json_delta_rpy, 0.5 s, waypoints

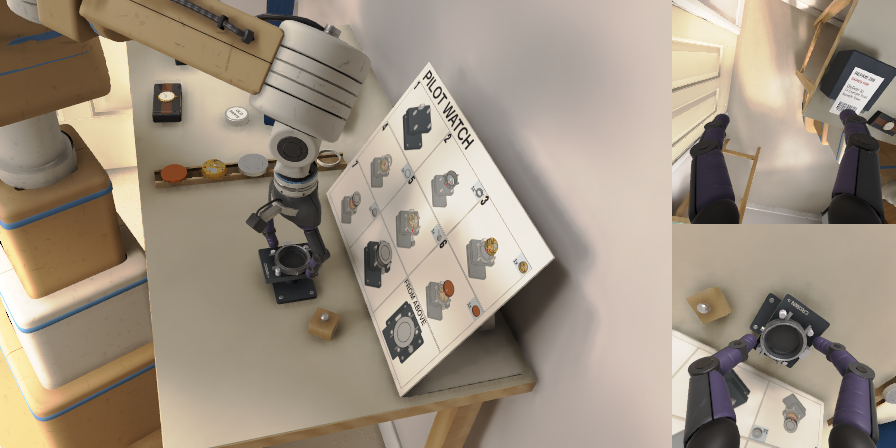R 249 -401 918, 0 0 -100, -17 99 0, 66, tips 0 -41 146, 0 42 146. L 445 449 1084, 0 0 -100, 0 -100 0, 126, tips 0 75 146, 0 -74 147. Base. Camera -158 -962 1693, 46 53 -71, 80 -59 8

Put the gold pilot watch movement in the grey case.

{"right": {"position": {"x": -0.2, "y": -0.5, "z": 29.8}, "grip": 0.72, "thumb": {"thumb_x": 0.0, "thumb_y": -13.0, "thumb_z": 0.0}, "index": {"index_x": 0.0, "index_y": 11.5, "index_z": 0.4}}, "left": {"position": {"x": 0.0, "y": -0.2, "z": 0.0}, "rotation": {"roll": 0.0, "pitch": -0.1, "yaw": 0.0}}, "base": {"forward": 0.1, "left": 0.0, "turn_left": 0.0}}
